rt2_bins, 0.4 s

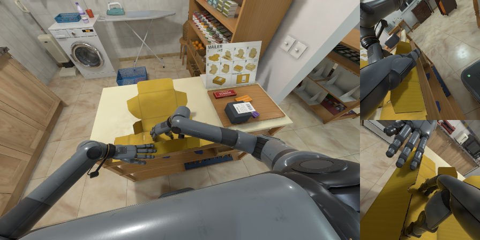R 451 15 858, 1 1 -100, 19 98 1, 85, tips 17 -4 123, 28 97 124, 6 99 124, -17 98 121. L 351 166 863, 2 -13 -99, -2 99 -13, 27, tips 58 -103 74, 33 -140 100, 6 -153 102, -22 -147 94. Base. Head -12 55. Camera 118 -15 1489, 56 -12 -82, -21 -98 0

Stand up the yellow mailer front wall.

0 128 128 128 128 128 128 31 128 128 128 128 128 128 128 127 128 128 128 128 81 176 129 128 128 128 183 128 128 128 128 128 128 128 128 128 128 130 130 128 128 128 128 128
